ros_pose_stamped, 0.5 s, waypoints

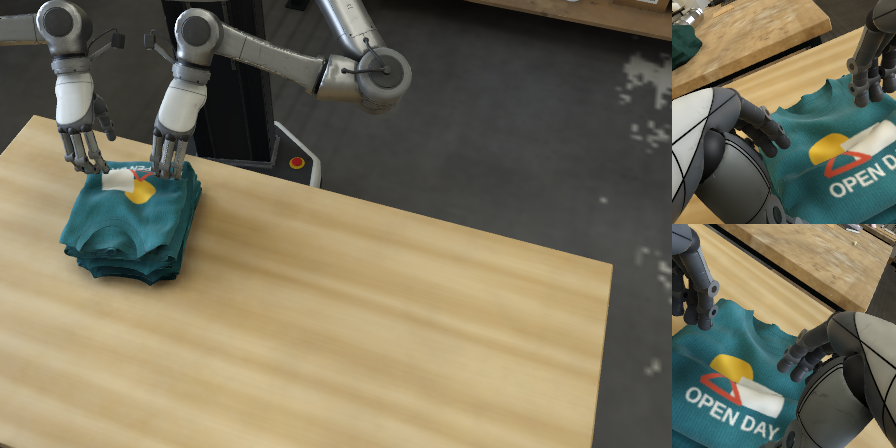R 524 -53 942, 5 20 -98, 100 2 6, 69, tips 12 8 134, 25 94 135, 6 93 135, -11 94 131. L 524 66 944, 5 -20 -98, -100 4 -6, 70, tips 12 -8 134, 24 -94 136, 7 -94 135, -12 -94 132. Base. Camera 1370 457 1908, -60 -6 -80, -10 100 0
right_pose: {position: {x: 0.5241, y: -0.0533, z: 0.9424}, orientation: {x: -0.694, y: -0.713, z: -0.090, w: 0.052}}
right_gripper: {position: 0.0694}
right_thumb: {thumb_x: 0.0116, thumb_y: 0.0080, thumb_z: 0.1336}
right_index: {index_x: 0.0252, index_y: 0.0939, index_z: 0.1354}
right_middle: {middle_x: 0.0064, middle_y: 0.0933, middle_z: 0.1351}
right_ring: {ring_x: -0.0109, ring_y: 0.0941, ring_z: 0.1309}
left_pose: {position: {x: 0.5240, y: 0.0662, z: 0.9436}, orientation: {x: 0.687, y: -0.719, z: 0.092, w: 0.051}}
left_gripper: {position: 0.0701}
left_thumb: {thumb_x: 0.0116, thumb_y: -0.0078, thumb_z: 0.1338}
left_index: {index_x: 0.0244, index_y: -0.0940, index_z: 0.1356}
left_middle: {middle_x: 0.0065, middle_y: -0.0941, middle_z: 0.1349}
left_ring: {ring_x: -0.0116, ring_y: -0.0942, ring_z: 0.1316}
base: {forward: 0.0000, left: 0.0000, turn_left: 0.000}

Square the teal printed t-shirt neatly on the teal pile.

right_pose: {position: {x: 0.5992, y: -0.0596, z: 0.9273}, orientation: {x: -0.700, y: -0.705, z: -0.033, w: 0.108}}
right_gripper: {position: 0.0695}
right_thumb: {thumb_x: 0.0117, thumb_y: 0.0076, thumb_z: 0.1335}
right_index: {index_x: 0.0252, index_y: 0.0940, index_z: 0.1354}
right_middle: {middle_x: 0.0063, middle_y: 0.0935, middle_z: 0.1351}
right_ring: {ring_x: -0.0109, ring_y: 0.0943, ring_z: 0.1312}
left_pose: {position: {x: 0.5983, y: 0.0535, z: 0.9295}, orientation: {x: 0.696, y: -0.710, z: 0.034, w: 0.108}}
left_gripper: {position: 0.0703}
left_thumb: {thumb_x: 0.0118, thumb_y: -0.0080, thumb_z: 0.1338}
left_middle: {middle_x: 0.0064, middle_y: -0.0948, middle_z: 0.1350}
left_ring: {ring_x: -0.0115, ring_y: -0.0938, ring_z: 0.1319}
base: {forward: 0.0000, left: -0.0001, turn_left: 0.000}
